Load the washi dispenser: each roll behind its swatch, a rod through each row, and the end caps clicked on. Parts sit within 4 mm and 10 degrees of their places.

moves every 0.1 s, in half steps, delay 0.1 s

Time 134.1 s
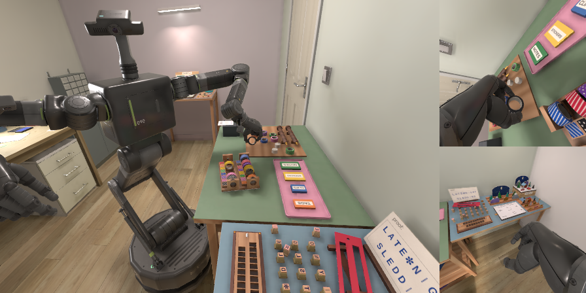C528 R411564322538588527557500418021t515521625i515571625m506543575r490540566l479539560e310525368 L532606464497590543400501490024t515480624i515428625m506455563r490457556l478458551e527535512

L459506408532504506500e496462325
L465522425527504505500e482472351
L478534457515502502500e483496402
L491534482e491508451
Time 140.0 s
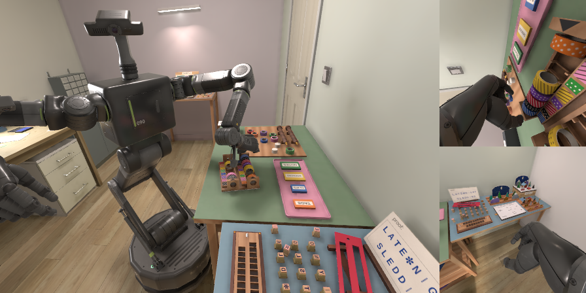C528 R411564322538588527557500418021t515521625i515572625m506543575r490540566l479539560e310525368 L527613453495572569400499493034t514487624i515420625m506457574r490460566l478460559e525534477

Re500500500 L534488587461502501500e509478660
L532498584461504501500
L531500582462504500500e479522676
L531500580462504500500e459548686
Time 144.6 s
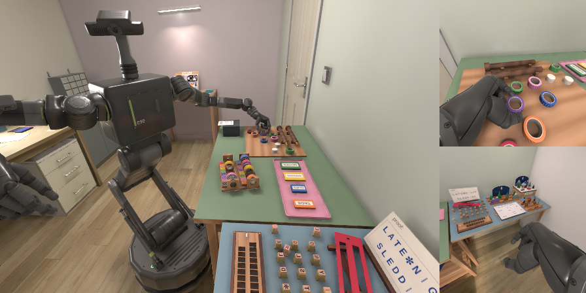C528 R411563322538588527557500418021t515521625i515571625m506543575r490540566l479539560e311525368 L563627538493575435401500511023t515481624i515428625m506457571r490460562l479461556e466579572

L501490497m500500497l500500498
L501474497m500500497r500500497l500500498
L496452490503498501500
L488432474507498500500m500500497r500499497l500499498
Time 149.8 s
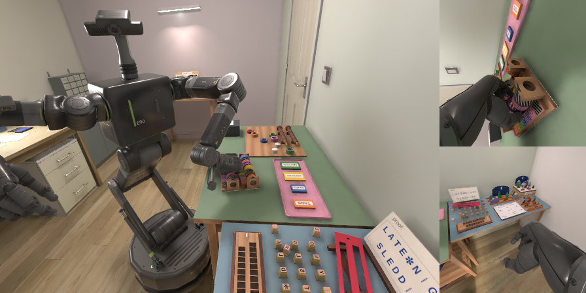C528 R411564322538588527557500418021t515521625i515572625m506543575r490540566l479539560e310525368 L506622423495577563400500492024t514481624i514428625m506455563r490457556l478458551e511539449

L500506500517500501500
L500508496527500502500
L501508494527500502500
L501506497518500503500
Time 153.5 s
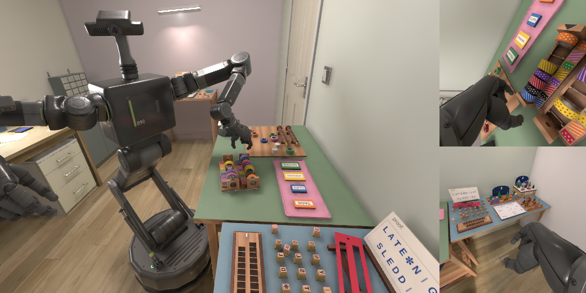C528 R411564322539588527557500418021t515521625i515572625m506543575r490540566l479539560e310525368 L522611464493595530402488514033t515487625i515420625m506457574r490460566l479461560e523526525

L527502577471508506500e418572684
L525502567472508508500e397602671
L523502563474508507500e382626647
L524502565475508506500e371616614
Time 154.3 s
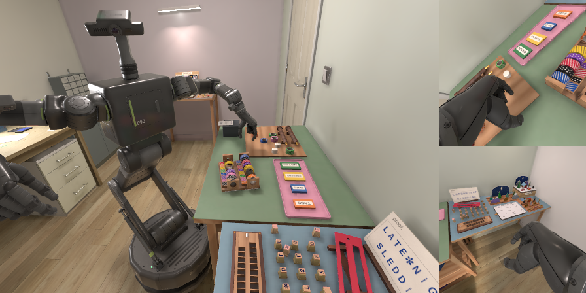C528 R411563322539588527557500418021t515521625i515572625m506543575r490540566l479539560e310525368 L531612491484598493406487531033t515487625i515420625m506457574r490460566l479461560e482558573

L540504598460512508500e412534518
L541504599462512507500e442532506
L541504599463512509500e469538496
L539506599463512509500e494538490
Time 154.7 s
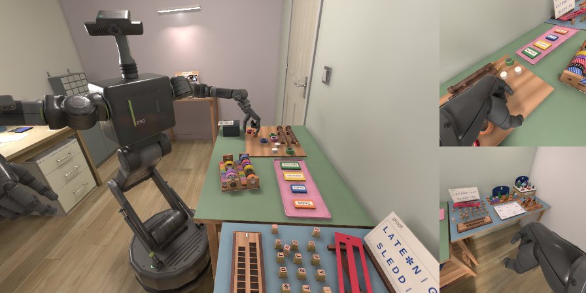C528 R411563322539588527557500418021t515521625i515572625m506543575r490540566l479539560e311525368 L539612510477592468409491540033t515487625i515420625m506457574r490460566l479461560e463565578

L538512594464512506500e514538484
L536524591467512507500e532536480
L529542569474510504500e536540475
L518556540485506502500e530536476
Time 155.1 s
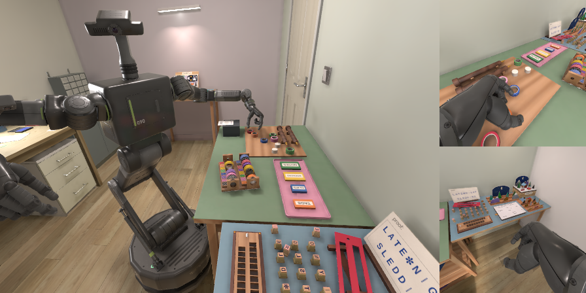C528 R411563322538588527557500418021t515521625i515572625m506543575r490540566l479539560e311525368 L547616531468578447413499550034t515487625i515420625m506457574r490460566l479461560e467575573

L509556518494502502500
L503548508
L500528500
hold
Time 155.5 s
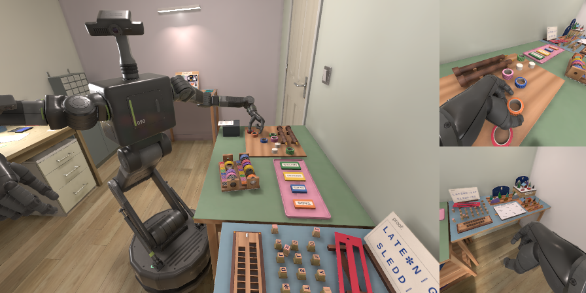C528 R411563322538588527557500418021t515521625i515572625m506543575r490540566l479539560e311525368 L548625535466575443414500552033t515487625i515420625m506457574r490460566l479461560e470579571

hold
hold
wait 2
L502500496
hold
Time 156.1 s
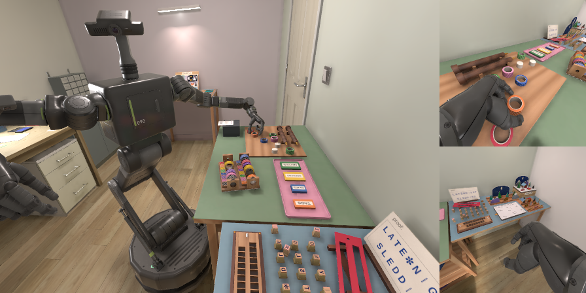C528 R411563322538588527557500418021t515521625i515572625m506543575r490540566l479539560e311525368 L548627535466575444414500551033t515487625i515420625m506457574r490460566l479461560e470579571

hold
hold
Lt500496500i500505500
Lt500495500
Lt500495500i500505500
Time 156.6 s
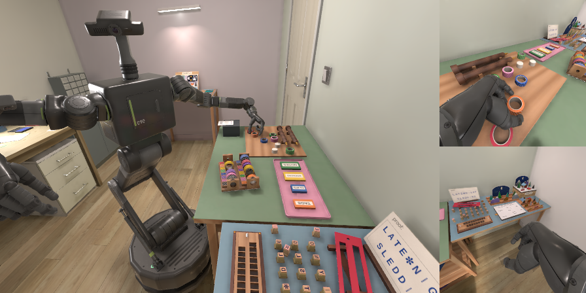C528 R411563322538588527557500418021t515521625i515572625m506543575r490540566l479539560e311525368 L548627535466576444414500551031t515485625i515422625m506457574r490460566l479461560e470580571

Lt500495500i500506500
Lt500496500
Lt500500499i500501500
Lt500494499i501506499r500500499l500500499
Lt501488498i502512498m500500497r500500497l500500498
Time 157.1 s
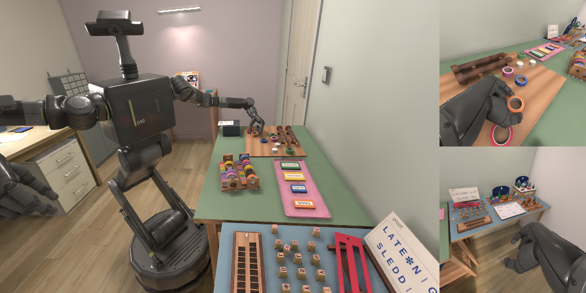C528 R411563322538588527557500418021t515521625i515572625m506543575r490540566l479539560e311525368 L548627535466576444414500551025t515482625i515426626m506457574r490460566l479461560e470580571

Lt501483497i502516496l501500497
Lm500500497r500500497
Lt501483497i501516496m500500497r500500497l501500497
Li502516497m500500497r500500497
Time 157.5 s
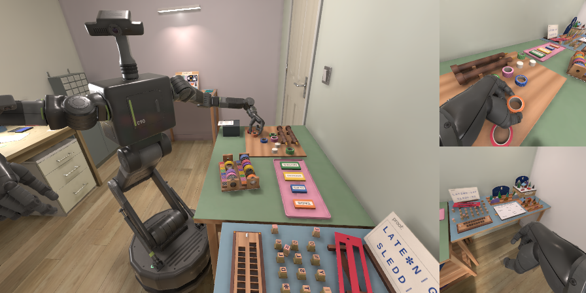C528 R411563322538588527557500418021t515521625i515572625m506543575r490540566l479539560e311525368 L548627535466576444414500551023t515481624i515428625m506457571r490460563l479461557e470580571

L501492497m500500497r500500497l500500498
L501476497m500500497r500500497l500500498
L496454490504498500500
L487432472511496498500m500500497r499499497l500499498
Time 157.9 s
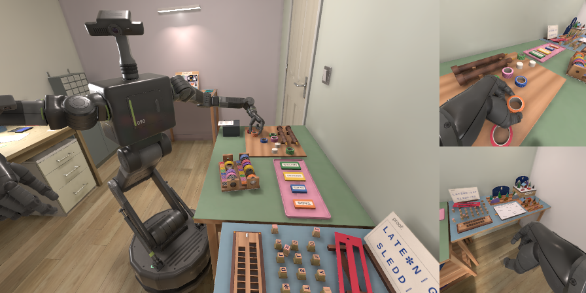C528 R411563322538588527557500418021t515521625i515572625m506543575r490540566l479539560e311525368 L548625535467576444414500551023t515480624i515428626m506457567r491460560l479461554e469579571

L476428451519494497500
L464446428529490494500e454466524
L457468413535488492500t502483496m500499498r500499499l500499499e457464522
L454480408537486491500e470460519
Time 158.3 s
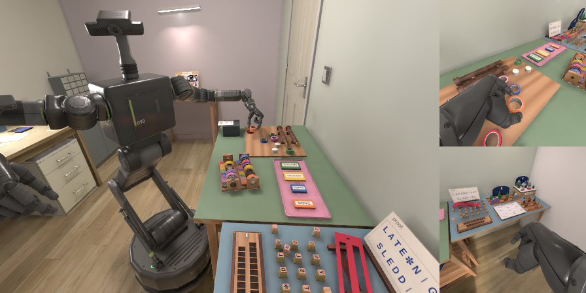C528 R411563322538588527557500418021t515521625i515572625m506543575r490540566l479539560e311525368 L543613525472585455411495546023t515480624i515428626m506457564r490459557l479460552e460570577

L457486409537486491500e497454514
L457490409537488491500t502484497m500499500r500498499l500499499e521454508
L457490409538488493500e548460501
L459490412538486493500e575470488
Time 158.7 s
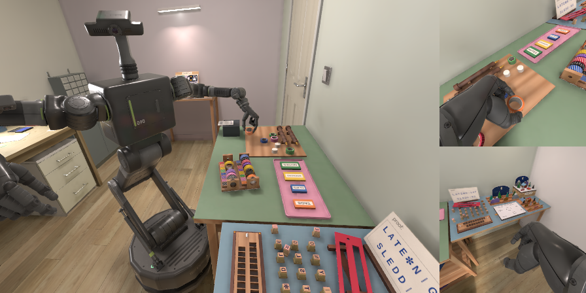C528 R411563322538588527557500418021t515521625i515572625m506543575r490540566l479539560e311525368 L534610507481596477407490536024t516480624i515427626m506455563r490458556l478458551e464561579

L462490413537484491500
L462490413537486491500
L462492417537486491500
L465492423535486492500
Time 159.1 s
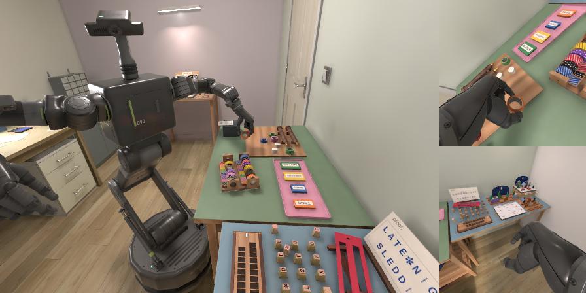C528 R411563322538588527557500418021t515521625i515572625m506543575r490540566l479539560e311525368 L526609491488599502404488524024t516480624i515428626m506455563r490457556l478458551e490551569

L468494423532486491500
L466494424533488493500
L465494425533488493500
L464492421535488492500e593446288
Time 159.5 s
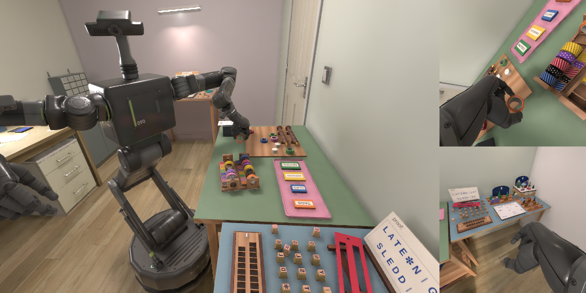C528 R411563322538588527557500418021t515521625i515572625m506543575r490540566l479539560e311525368 L520608478493597521401490514024t516480624i515428626m506455563r490457556l478458551e514540547

L462492413537486491500e565458273
L459494408537486491500e530462271
L456496407538488493500e495454274
L457504413535488492500e466454292
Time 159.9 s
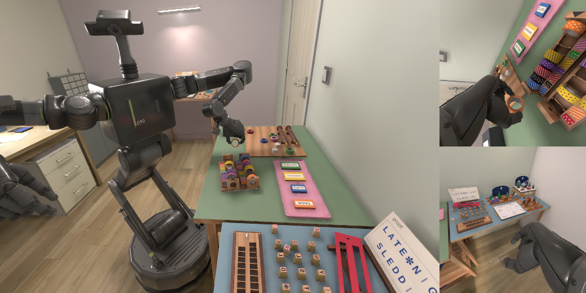C528 R411564322538588527557500418021t515521625i515572625m506543575r490540566l479539560e310525368 L511606460495588547400495500024t516480624i515428626m506455563r490457556l478458551e527529492

L464516424531488492500e449470322
L474530448521492496500e455496377
L488540477511498498500
L498530497503500501500
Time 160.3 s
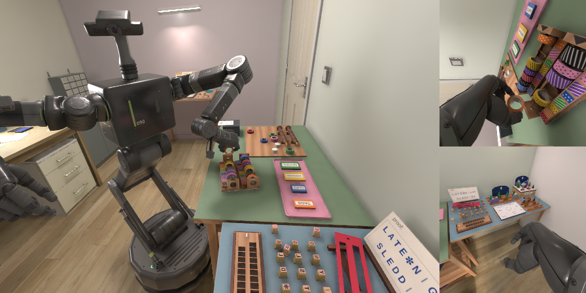C528 R411564321538588527557500418021t515521625i515572625m506543575r490540566l479539560e310525368 L505609447496578563400500493024t516480624i515428626m506455563r490457556l478458551e520525468

hold
hold
hold
hold
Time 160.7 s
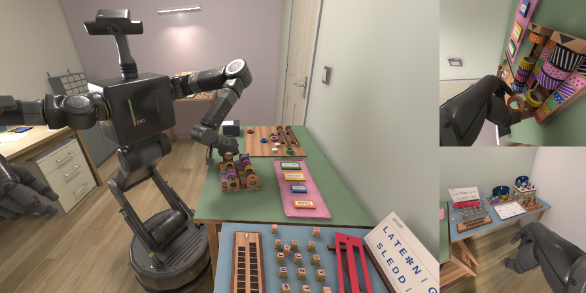C528 R411564322538588527557500418021t515521625i515572625m506543575r490540566l479539560e310524368 L504613447495577564400500493024t516480624i515428626m506455563r490457556l478458551e519528465

hold
hold
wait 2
L500500504
hold
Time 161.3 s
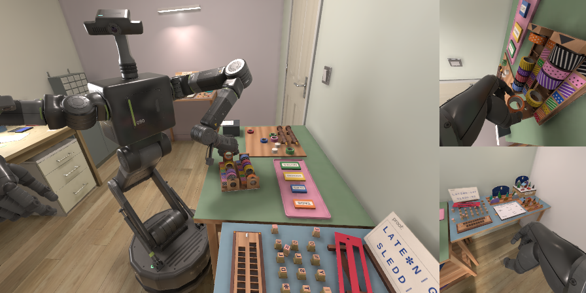C528 R411564322538588527557500418021t515521625i515572625m506543575r490540566l479539560e310524368 L504613447495577564400500493024t516480624i515428626m506455563r490457556l478458551e519528465

hold
hold
L501508502
L501520502502502499500
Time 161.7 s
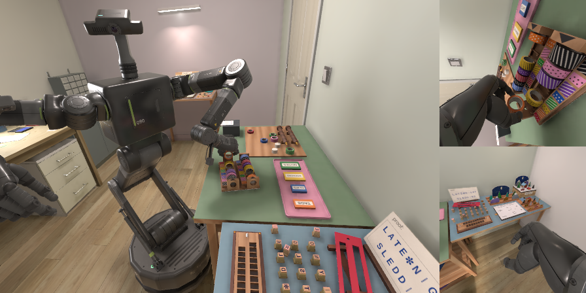C528 R411564322538588527557500418021t515521625i515572625m506543575r490540566l479539560e310524368 L504613447495577564400500493024t516480624i515428626m506455563r490457556l478458551e519528465

L500528500
L502530499
L502528499
L500526500
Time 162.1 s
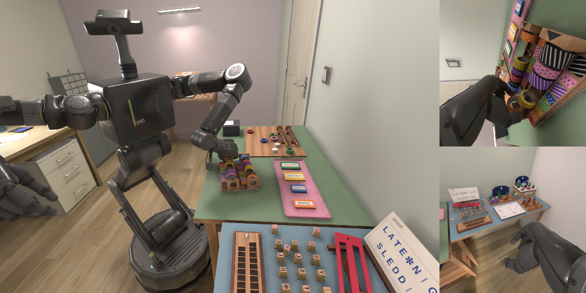C528 R411564322538588527557500418021t515521625i515572625m506543575r490540566l479539560e310524368 L504619447496576565400500494024t516480624i515428626m506455563r490457556l478458551e519532463

L500518500
L501510502t500484497i502517496
L500504504
L500502507500500500500
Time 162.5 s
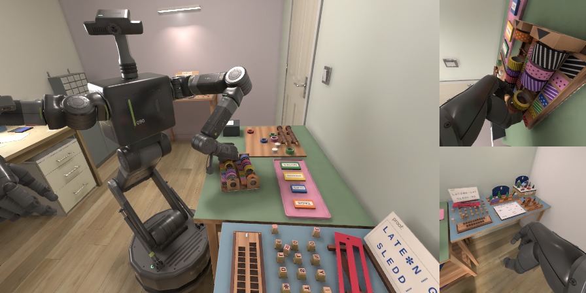C528 R411564322538588527557500418021t515521625i515572625m506543575r490540566l479539560e310524368 L504622447496576565400500494024t516480624i515428626m506455563r490457556l478458551e519535462

L502502503508500502500
L502504499517500501500
L501508494527500502500
L500508493527500502500
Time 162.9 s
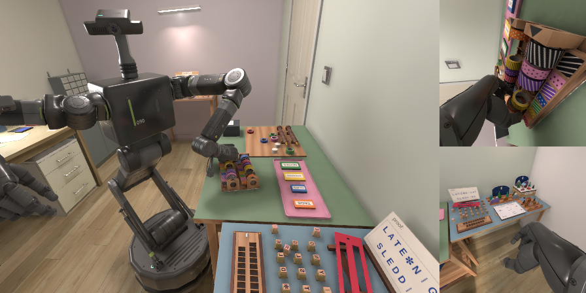C528 R411564322538588527557500418021t515521625i515572625m506543575r490540566l479539560e310524368 L504623447496571570400500494024t515480624i516428626m506455563r490457556l478458551e518536460

L500508496517500501500
L500506500
L502506503497500499500
L502508503
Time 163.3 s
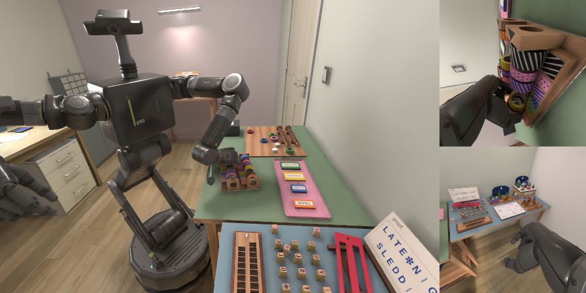C528 R411564322538588527557500418021t515521625i515572625m506543575r490540566l479539560e310524368 L504624446495563577400500494024t515480624i516428626m506455563r490457556l478458551e515540455

L501506502
L500502500498500501500
hold
hold
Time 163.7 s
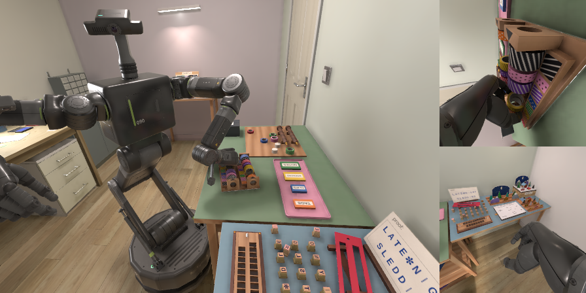C528 R411564322538588527557500418021t515521625i515572625m506543575r490540566l479539560e310524368 L504625446495565576400500494024t515480624i515428626m506455563r490457556l478458551e515541456

Lt501488498i501513497
Lt500496499i500504499
Lt500501500i500499500
Lt500501500
Lt500502500i500498500
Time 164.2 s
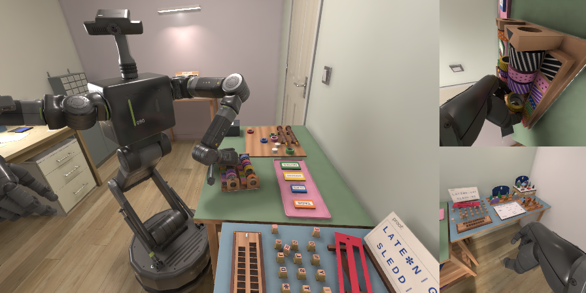C528 R411564322538588527557500418021t515521625i515572625m506543575r490540566l479539560e310524368 L504625446495565576400500494027t515482624i515426626m506455563r490457556l478458551e515541456

Lt500502500i500498500
Lt500505500i500494500m500501502r500501501l500501501
Lm500501505r500501502
Lm500502507r500502506l500501504
Lm500501507r500501504l501503505
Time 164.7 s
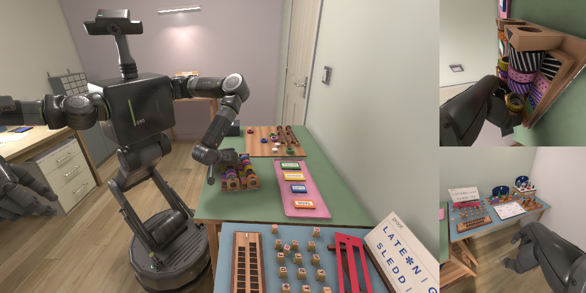C528 R411564322538588527557500418021t515521625i515572625m506543575r490540566l479539560e310524368 L504625446495565576400500494033t515486624i515421626m506456565r490458557l478459551e515541456

Lm500500506r500503504l501502506
Lr500502503l500500503
L501496502r500501503l500499503
L501482502m500500501r500500502l501500502
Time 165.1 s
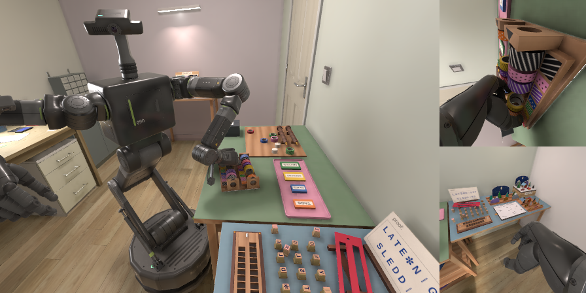C528 R411564322538588527557500418021t515521625i515572625m506543575r490540566l479539560e310524368 L504625446495565576400500494034t515487624i515420626m506456573r490461563l478461557e515541456

L503464505499500498500r500500502
L511442514493498497500r500499502e513448528
L523428528485496495500e521430553
L533440545474494493500
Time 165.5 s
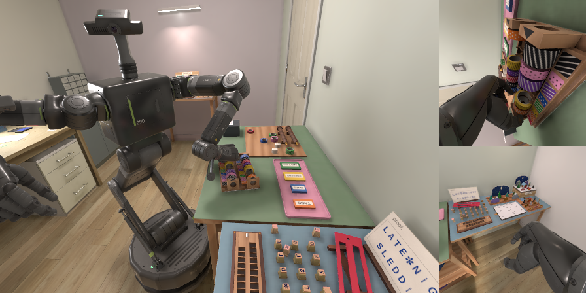C528 R411564322538588527557500418021t515521625i515572625m506543575r490540566l479539560e310524368 L505619447496566575400501494034t515487624i515420626m506457574r490461565l479461559e517535458

L542464559468492490500
L548486564465492489500
L548496564463492490500
L547500563463492490500
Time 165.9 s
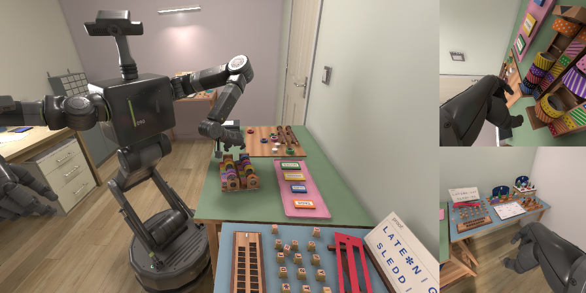C528 R411563322539588527557500418021t515521625i515572625m506543575r490540566l479539560e310525368 L513611457497581559401505488034t515487624i515420626m506457574r490460566l479461559e523525478

L543500560465492489500
L543500560465492489500e504512634
L542502559463492490500e495536654
L543502560463492490500e481558673
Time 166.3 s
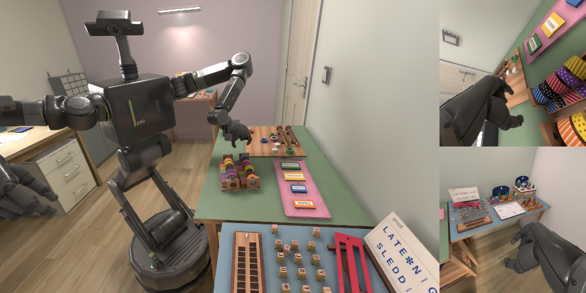C528 R411564322539588527557500418021t515521625i515572625m506543575r490540566l479539560e310525368 L522611468501593536402508481034t515487624i515420626m506457574r490460566l479461559e526524504

L543504560463492490500e462572668
L542502559464490487500e439574662
L543502560464490487500e420570654
L543502560464490487500e403560642
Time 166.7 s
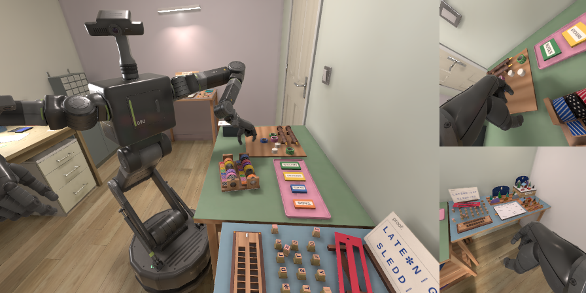C528 R411563322539588527557500418021t515521625i515572625m506543575r490540566l479539560e310525368 L531612481507599508404509472034t515487624i515420626m506457574r490460566l479461559e515540546

L543504560462490488500e392550625
L542504559462492488500e389538605
L545506559462492488500
L546506561464490487500
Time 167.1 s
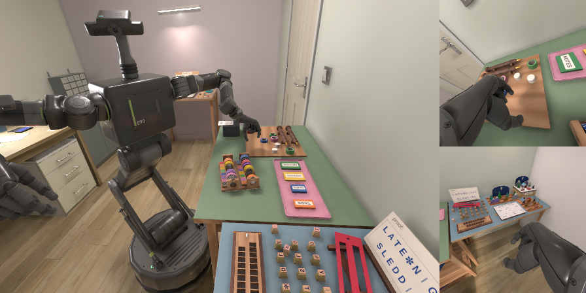C528 R411563322539588527557500418021t515521625i515572625m506543575r490540566l479539560e310525368 L540613492515597483407508464034t515487624i515420626m506457574r490460566l479461559e493549568

L546504561462490488500
L546506561463492490500
L546510561463492490500
L546520561464492487500
